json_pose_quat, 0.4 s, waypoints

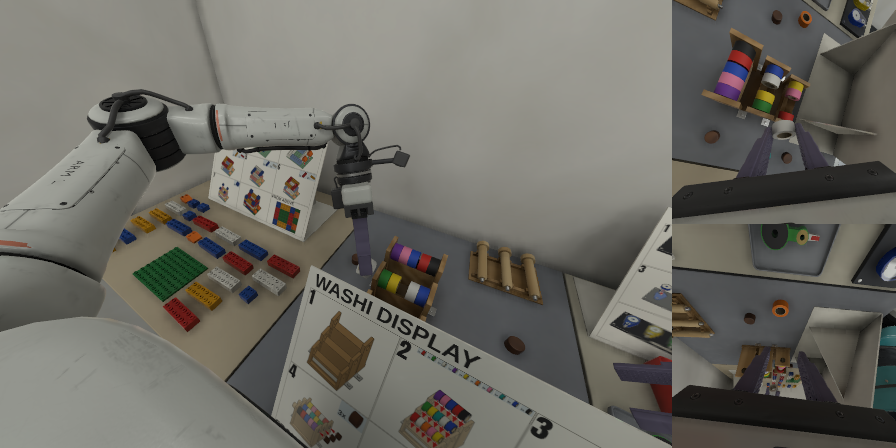R 419 -255 154, -5 71 -71, -100 2 8, 50. L 436 148 163, -23 -31 -92, -83 -43 36, 41. Base. Camera 144 43 514, 67 39 -63, 51 -86 0
{"right": {"position": [0.419, -0.255, 0.154], "rotation": [0.245, -0.636, 0.670, 0.295], "gripper": 0.050}, "left": {"position": [0.436, 0.148, 0.163], "rotation": [0.197, 0.847, -0.494, -0.023], "gripper": 0.041}, "base": [0.000, 0.000, 0.000]}

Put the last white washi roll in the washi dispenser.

{"left": {"position": [0.418, 0.100, 0.133], "rotation": [0.240, 0.709, -0.630, 0.208], "gripper": 0.038}}
